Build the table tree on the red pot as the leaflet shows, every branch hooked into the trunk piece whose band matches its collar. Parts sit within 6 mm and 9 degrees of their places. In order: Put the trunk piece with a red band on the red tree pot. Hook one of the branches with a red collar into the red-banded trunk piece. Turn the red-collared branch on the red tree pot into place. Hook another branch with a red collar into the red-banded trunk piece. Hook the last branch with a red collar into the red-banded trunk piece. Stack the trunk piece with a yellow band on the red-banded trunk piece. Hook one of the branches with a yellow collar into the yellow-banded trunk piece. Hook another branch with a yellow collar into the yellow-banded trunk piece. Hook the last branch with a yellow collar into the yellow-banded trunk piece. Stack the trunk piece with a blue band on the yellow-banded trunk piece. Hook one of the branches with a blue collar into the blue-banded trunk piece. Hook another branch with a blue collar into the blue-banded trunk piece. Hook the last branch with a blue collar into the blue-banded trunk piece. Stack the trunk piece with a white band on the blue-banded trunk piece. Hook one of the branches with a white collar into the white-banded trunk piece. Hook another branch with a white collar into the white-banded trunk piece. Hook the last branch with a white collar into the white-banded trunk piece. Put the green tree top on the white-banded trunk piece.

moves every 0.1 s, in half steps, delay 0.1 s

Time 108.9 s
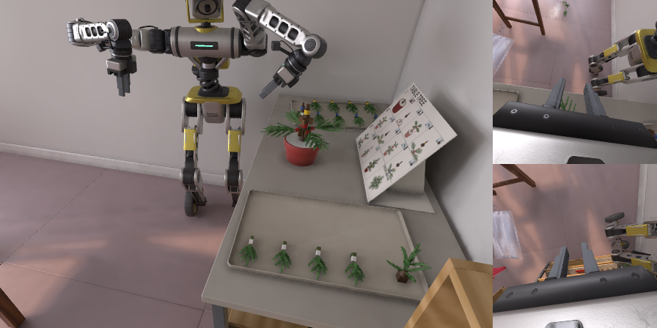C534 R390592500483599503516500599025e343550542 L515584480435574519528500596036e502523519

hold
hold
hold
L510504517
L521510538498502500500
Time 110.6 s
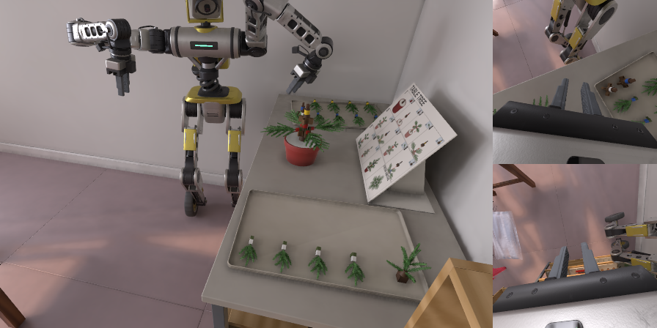C534 R389592500484599503516500599025e342549542 L551602539461586532576511564025e513515523

L565534603495538493500e542524485
L565534603495538493500e548534480
L566534605497538494500e559532485
L564534605499538494500e568530495
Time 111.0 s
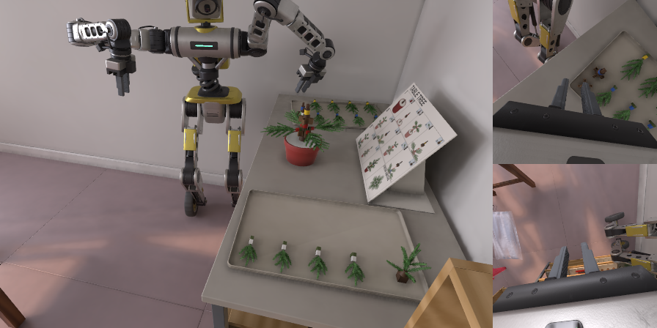C534 R389592500484599503516500599025e342549542 L564610561474589537591510540025e524521520

L566534605501538494500e578518510
L566534605501538494500e585520517
L565536603501538496500e591516533
L563536603503536496500
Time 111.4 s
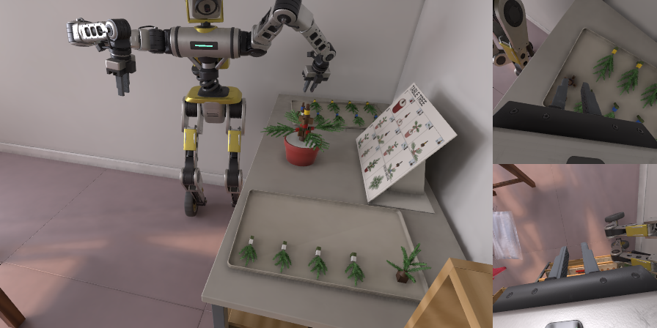C534 R389592500484599503516500599025e342550542 L578617583488590542599507514025e543525524

L563538601503532496500
L559540597501524496500
L549542583502514498500
L536544562502508498500
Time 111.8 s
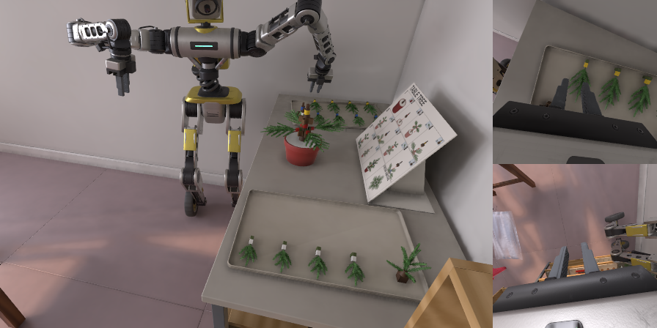C534 R389592500484599503516500599025e342550542 L589624602497589545600506495025e558525536

L521540538
L506534517
L503520506
hold
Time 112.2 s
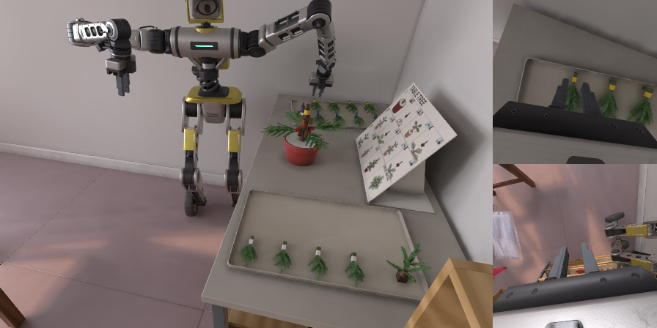C534 R389592500484599503516500599025e342550542 L594633611499589545599505491025e569531545

hold
hold
L499514504
L499528510500502500500
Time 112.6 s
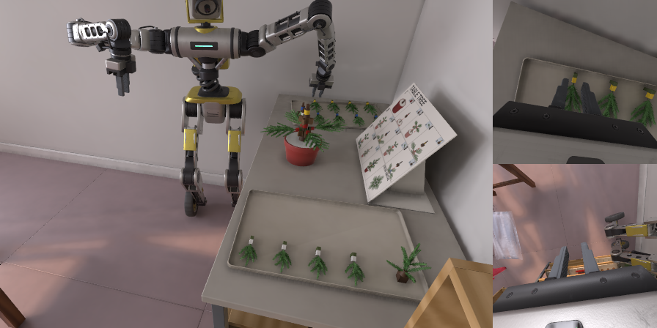C534 R389592500484599503516500599025e342550542 L594635611500589546600505491025e570531546

L500536514500504502500
L500536516
L500528512
L501518508
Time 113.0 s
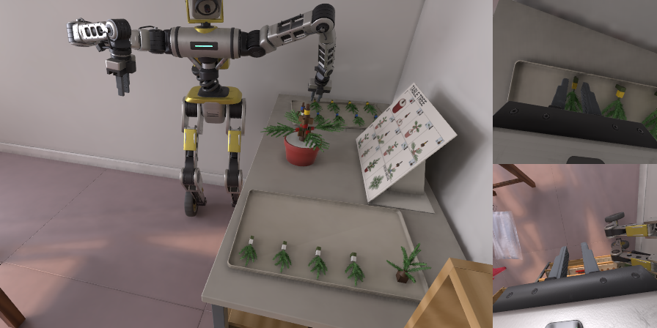C534 R389592500484599503516500599025e342550542 L594642614500589546599506490025e574536550

L501508504
hold
hold
L500500500500500500475
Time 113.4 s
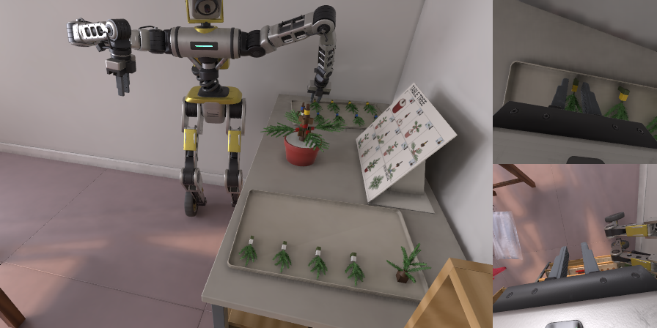C534 R389592500484599503516500599025e342550542 L594643615500589546599505489025e575536551

hold
hold
hold
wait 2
L500480498
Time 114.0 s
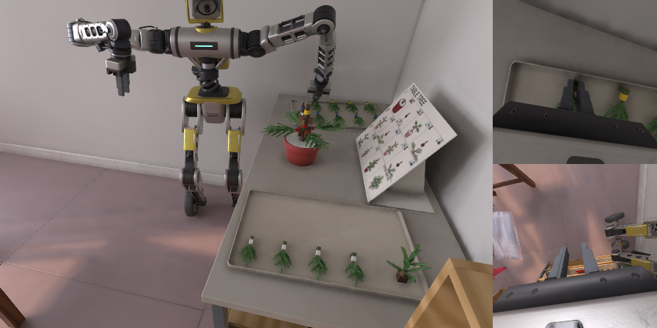C534 R389592500484599503516500599025e342550542 L594643615500589546599505489008e575536551

L499458494500498498500
L492440471498490496500
L485432445495480493500
L480432422492462485500
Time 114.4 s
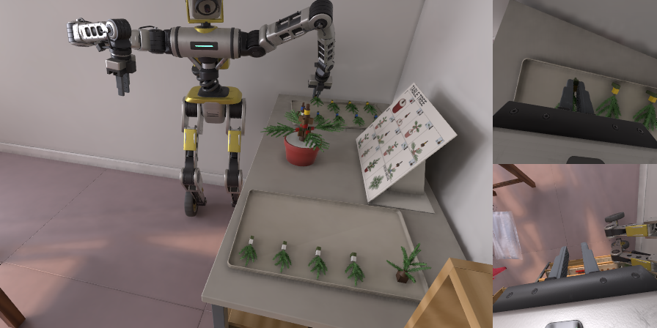C534 R389592500483599503516500599025e342550542 L593631609500590544600502497008e567529543

L474440405487446477500e416466428
L473450397485436476500e413476430
L472458393485432478500e411490435
L472462393485430480500
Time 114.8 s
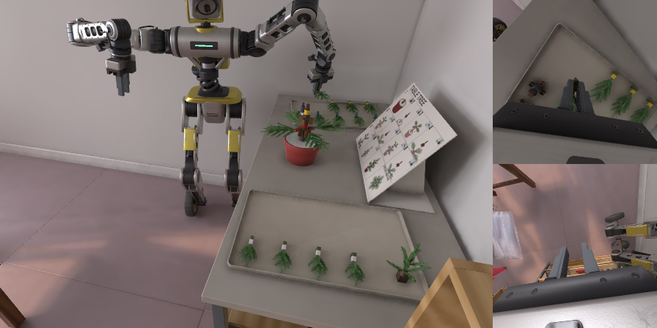C534 R389592500483599503516500599025e342550542 L587620587498594534590487541008e547524528

L472464391484430482500
L472464391484430484500
L472464391486428486500
L472464391486428488500e418510472
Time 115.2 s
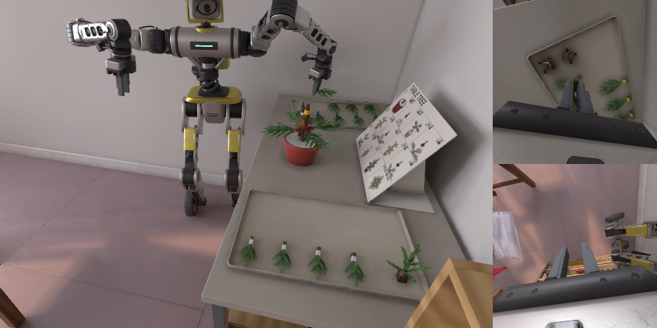C534 R389592500483599503516500599025e342550542 L580612564496597522556484581008e527527517

L474462390485428490500e423506482
L474462390485426492500e428510487
L474462390487426494500e432514490
L474462390487426496500e441514493
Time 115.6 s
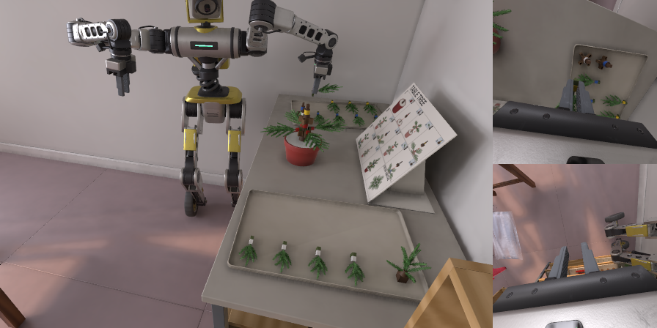C534 R389592500483599503516500599025e342550542 L574603541494599510505490599008e511529514

L474462390488426498500e447512497
L474462390488426502500e456510500
L474462390486428504500e462510501
L474464388487428506500e468510500
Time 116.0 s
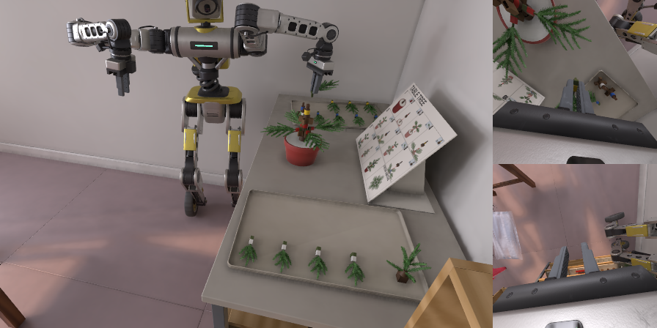C534 R389592500483599503516500599025e342550542 L567595517492600497452499588008e500532514

L472468389489430507500e472512500
L472476391491440507500e476510501
L475486396493456505500e482514498
L480504418496474502500e489516495
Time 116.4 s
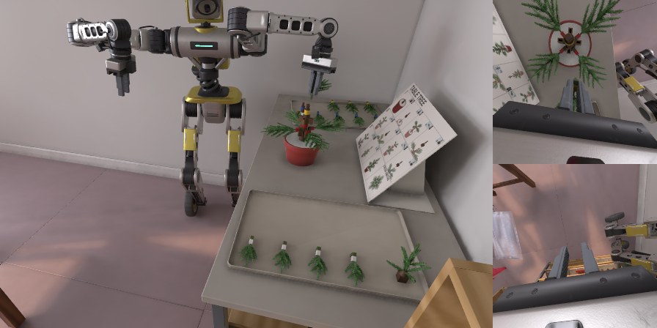C534 R389592500483599503516500599025e342550542 L561590497491599488422500562008e496534514

L485524445498488502500
L492534471
L498534488498498500500
L500520498
